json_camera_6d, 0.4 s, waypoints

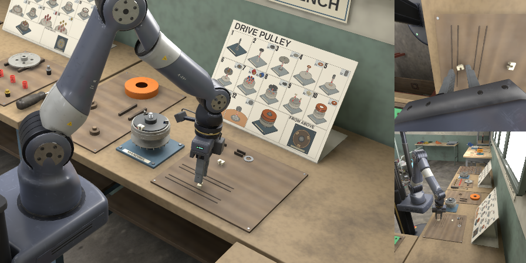R 10 111 1598, -13 88 45, 29 -40 87, 28. Base. Camera 1000, 5 -84 -54
{"arm": {"position": [0.010, 0.111, 1.598], "rotation": [-0.948, -0.241, 0.209, 0.293, -0.399, 0.869], "gripper": 0.028}, "base": [0.000, 0.000, 0.000]}

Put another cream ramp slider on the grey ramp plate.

{"arm": {"position": [0.008, 0.130, 1.605], "rotation": [-0.952, -0.208, 0.224, 0.300, -0.499, 0.813], "gripper": 0.028}, "base": [0.000, 0.000, 0.000]}
